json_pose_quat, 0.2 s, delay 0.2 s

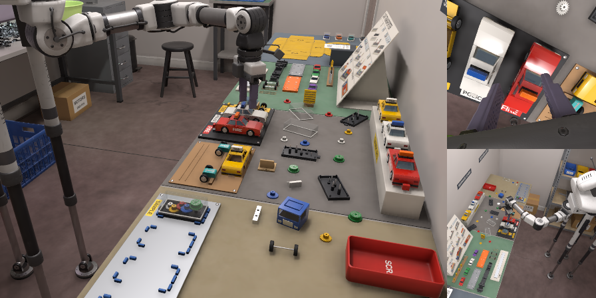R 801 -50 904, 0 0 -100, 42 -91 0, 51. Base. Camera 745 -1128 1322, -1 88 -47, 100 2 1
{"arm": {"position": [0.801, -0.050, 0.904], "rotation": [0.002, -0.977, -0.215, 0.000], "gripper": 0.051}, "base": [0.000, 0.000, 0.000]}

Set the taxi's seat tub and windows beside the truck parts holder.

{"arm": {"position": [0.811, 0.016, 0.902], "rotation": [0.005, -0.998, -0.057, 0.004]}}
